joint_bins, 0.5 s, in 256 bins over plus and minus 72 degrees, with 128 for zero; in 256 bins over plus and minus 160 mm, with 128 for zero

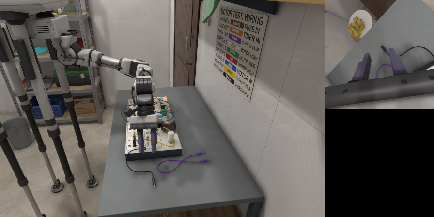R joints 4 76 80 91 -75 -67 -152, 602 -540 139, -1 -54 -84, -86 43 -27, 40. Torso joints 671. Base. Camera 595 -1120 636, 9 86 -50, 99 -11 -1

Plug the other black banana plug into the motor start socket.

132 113 122 106 112 136 135 92 130 128 128 128
